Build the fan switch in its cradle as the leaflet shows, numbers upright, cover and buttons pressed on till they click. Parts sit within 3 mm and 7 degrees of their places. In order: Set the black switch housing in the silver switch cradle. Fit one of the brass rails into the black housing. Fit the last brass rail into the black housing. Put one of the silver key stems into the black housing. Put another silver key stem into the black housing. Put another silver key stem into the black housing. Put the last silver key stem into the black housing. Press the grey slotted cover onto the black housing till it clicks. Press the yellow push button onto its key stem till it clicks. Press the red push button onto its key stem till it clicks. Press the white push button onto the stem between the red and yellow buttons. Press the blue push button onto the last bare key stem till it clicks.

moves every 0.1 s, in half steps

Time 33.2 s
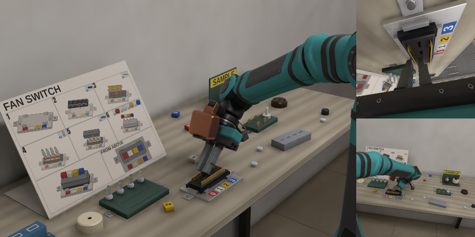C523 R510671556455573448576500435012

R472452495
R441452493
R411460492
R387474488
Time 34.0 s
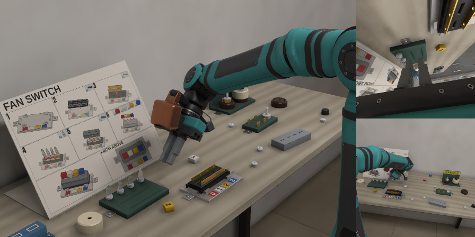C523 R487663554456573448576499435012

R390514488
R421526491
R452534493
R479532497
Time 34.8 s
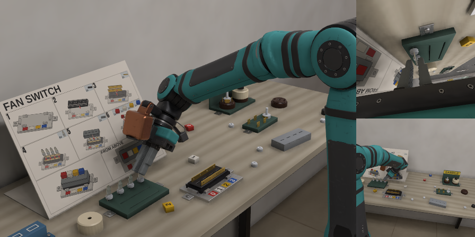C523 R469669552455573448576500435012

R502498499
hold
R502498499502500499500
hold
R502498496502500499488
hold
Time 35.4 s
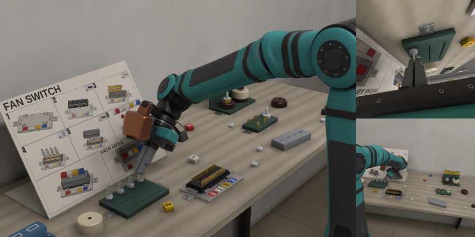C523 R469669552456573448576500435001

hold
hold
R502490499
R502478499
R503462497
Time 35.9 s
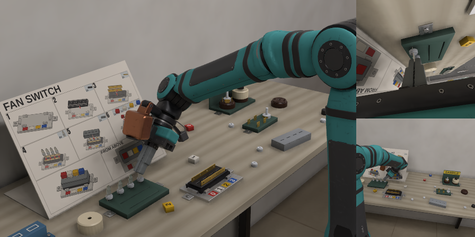C523 R469669552456573448576500435001

R507448496
R525438495
R549432490
R582438485
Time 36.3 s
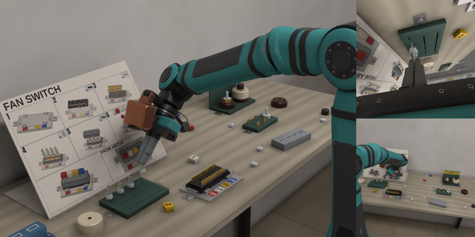C523 R470662552456573448576500435001

R611452479
R628472475
R638490474
R633506473
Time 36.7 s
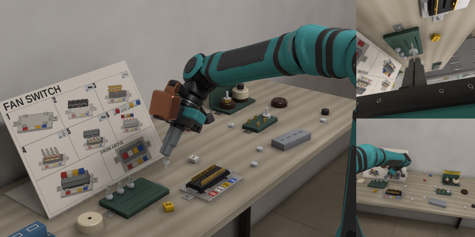C523 R489655549455573449576500435001

R620522476
R594534480
R562542489
R534538494
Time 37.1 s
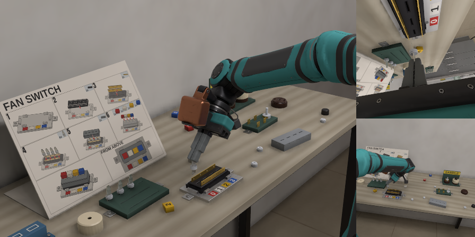C523 R505659546455573449576500435001

R516528497
hold
hold
hold
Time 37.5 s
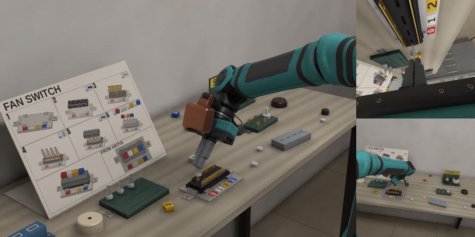C523 R507662546456573448576500435001

hold
R500502497
R500506497
R500510497
R500512497
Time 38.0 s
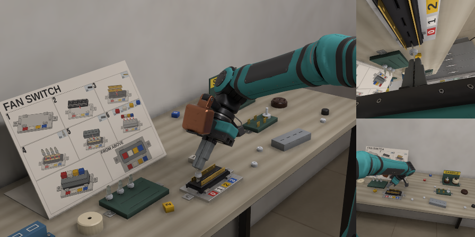C523 R506663545456573448576500435001

R502514499
R502518499
R502520499
R499520498
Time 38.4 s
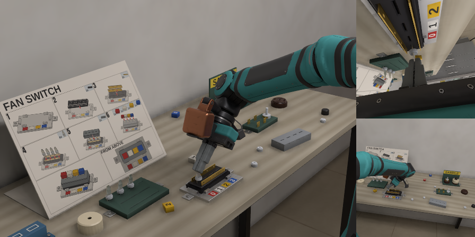C523 R507665546456573448576500435001

R500512497
hold
hold
hold
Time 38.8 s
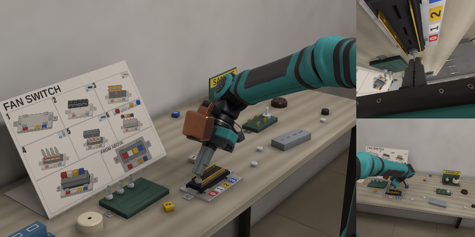C523 R507667546456573448576500435001

hold
hold
hold
hold
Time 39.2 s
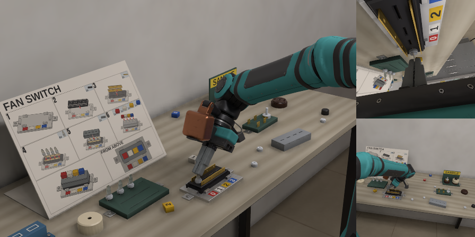C523 R507667546456573448576500435001

hold
R500502497500498500511
hold
hold
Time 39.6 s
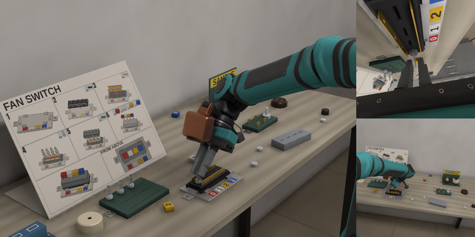C523 R506668545456573448576500435011

hold
R502492499
R502482499
R496470498
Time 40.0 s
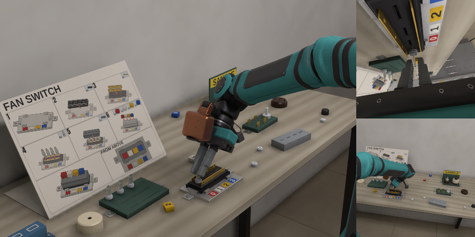C523 R506667545456573448577500436011

R480464498
R457466499
R425476498
R397486498
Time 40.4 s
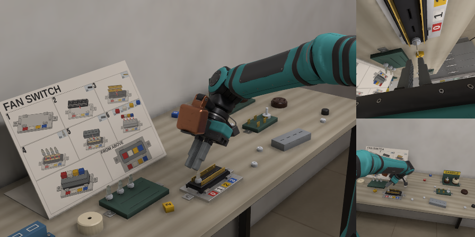C523 R502663546456573448576500436011

R372492497
R360496498
R354498497500502503500
R357504497
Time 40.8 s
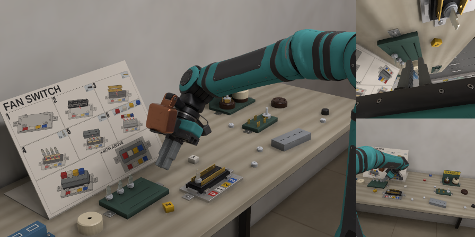C523 R484662545457574448577500436011

R374514499
R399526498
R435538497
R466540497
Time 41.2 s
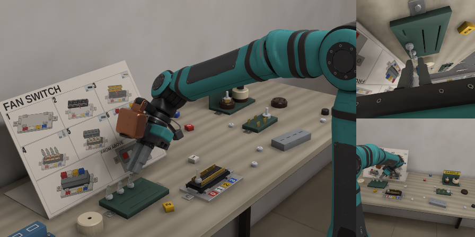C523 R466664545456573448576500435011

hold
hold
R500504500
hold
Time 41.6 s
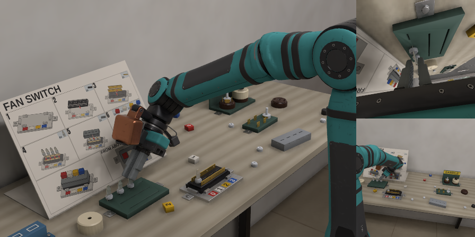C523 R463669545455573448576500435011

hold
hold
R502498499500500500488
hold
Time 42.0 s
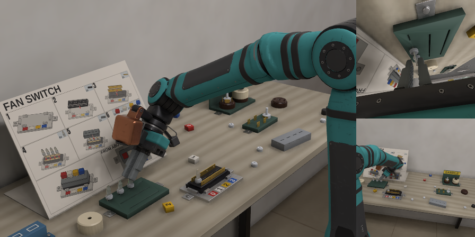C523 R463669545455573448576500435011

hold
hold
R502494499
R502482499
R502464499
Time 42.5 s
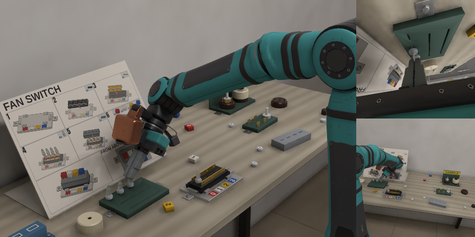C523 R463668545455573448576500435001

R504444499
R513426500
R535408501
R564402504
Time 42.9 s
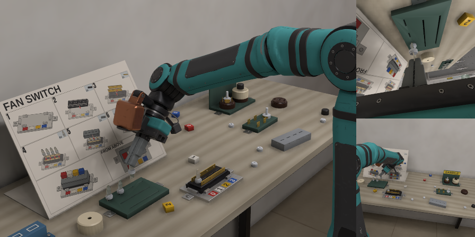C523 R464660546456573448576500435001

R600416509
R628440512
R646466514
R655486515
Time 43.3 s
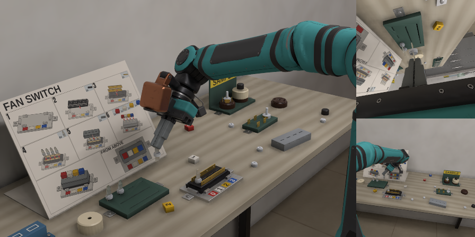C523 R484648548455573448576501435001

R656506516
R649526514
R627550513
R597568509
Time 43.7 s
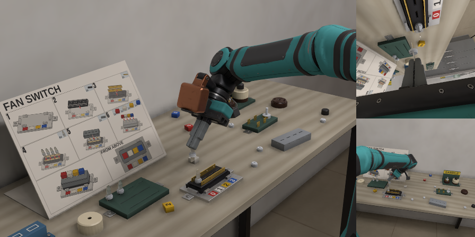C523 R505652550455573448576501435001

R562574505
R534564503
R516542500
hold
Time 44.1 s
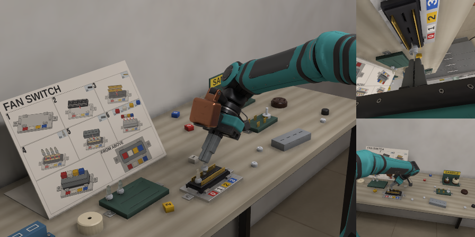C523 R511661551455573448576500435001

hold
hold
hold
R500504497
R500508497500500497500
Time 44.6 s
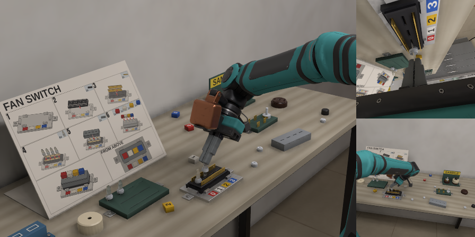C523 R511662551455573448576500435001

R499512496
R500512497
R500514497500500500500
R502518499
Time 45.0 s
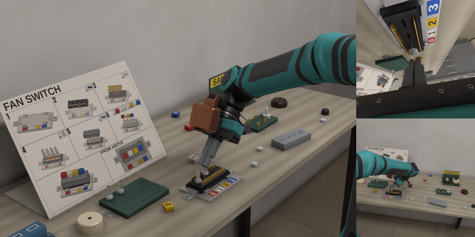C523 R511664551456573448576500435001

R502520499
R500522497
hold
hold
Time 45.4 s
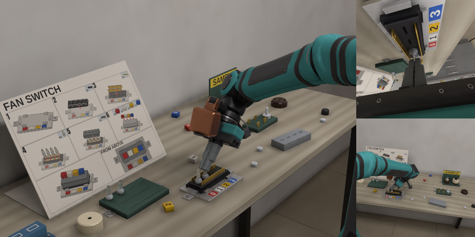C523 R511667551456573448576500435001

hold
R499502498500500500511
hold
hold
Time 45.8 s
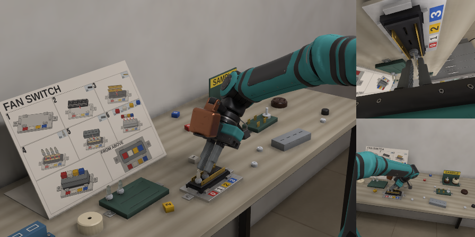C523 R511668551456573448576500435011

hold
R502496499
R502486499
R500472497
R488460495
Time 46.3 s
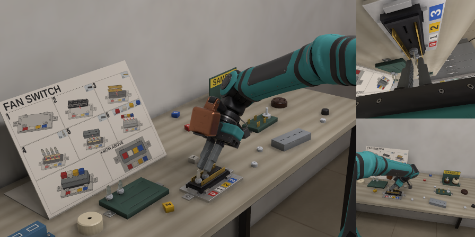C523 R511666551456573448576500435011

R470456489
R436462484
R404472477
R378484470
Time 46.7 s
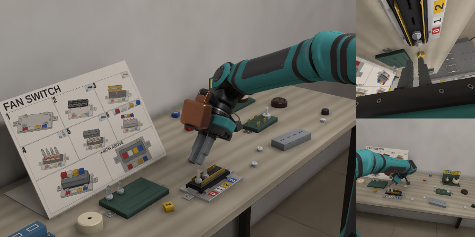C523 R504661549456574448576499435011

R364492466
R356496463
R353496462
R351500463
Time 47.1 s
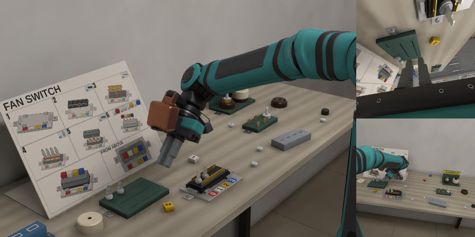C523 R485660545457574448576499435011

R352504465
R371520468
R393536473
R429548481
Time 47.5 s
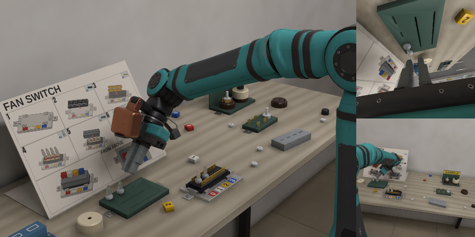C523 R464662540457574448576499435011

R461550488
R485538494
hold
hold
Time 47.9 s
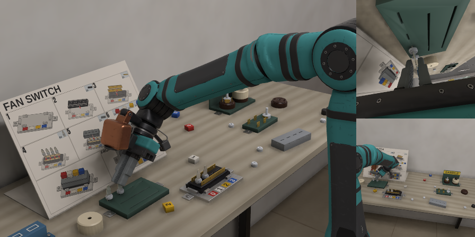C523 R457669538456573448576499435011

hold
hold
hold
R502498499500500500488
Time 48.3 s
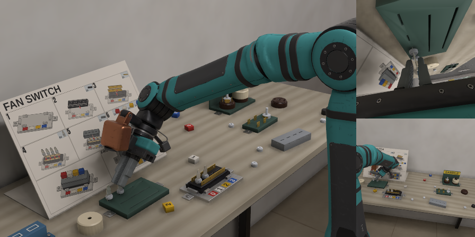C523 R457669538456573448576500435008

hold
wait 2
R502492499
R502478499
R503460500
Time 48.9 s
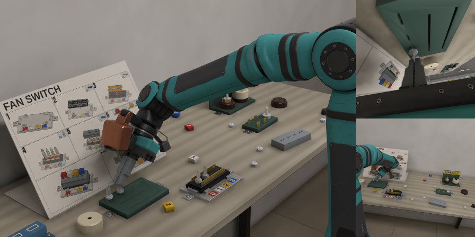C523 R457669538456573448576499435001

R506440500
R517422504
R540404510
R571404519
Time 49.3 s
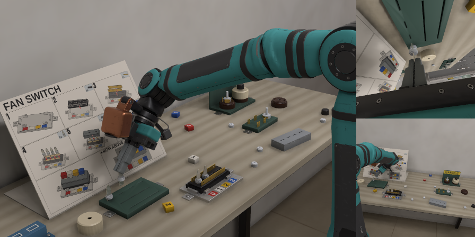C523 R459659539456573448576499435001

R604420530
R629448537
R644472543
R651488545
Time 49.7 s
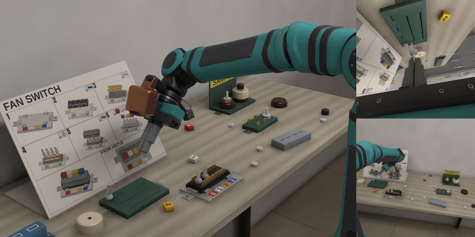C523 R476649544456573448576500435001

R654496545
R655502543
R655512543
R642530539
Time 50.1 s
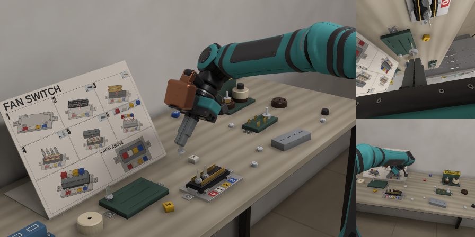C523 R499649551455573448576500435001

R618556533
R586572524
R554574514
R529560507
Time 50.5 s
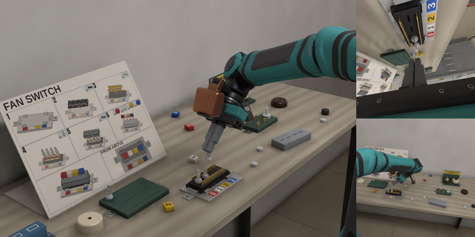C523 R514658556455573448576500435001

R513538500
R504518499
hold
hold
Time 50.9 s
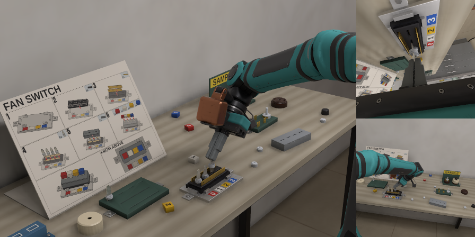C523 R516662556456573448576500435001

hold
hold
R500502497501500502500
R500506497
R500510497
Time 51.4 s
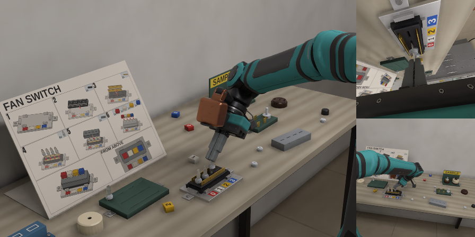C523 R515663556456573448576500435001

R500512497
R500514497
R500516497
R500518497
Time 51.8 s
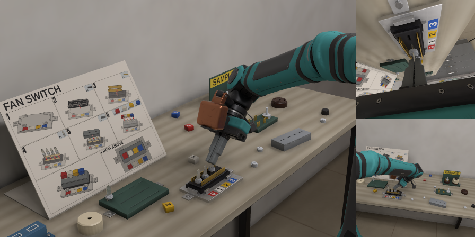C523 R516666556456573448576500435001

R500520497
hold
hold
hold
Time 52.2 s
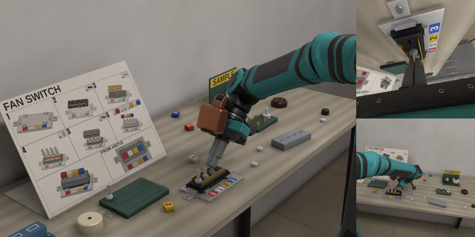C523 R515667556456573448576500435001

R500500497502500499511
hold
hold
R500498497500500500500
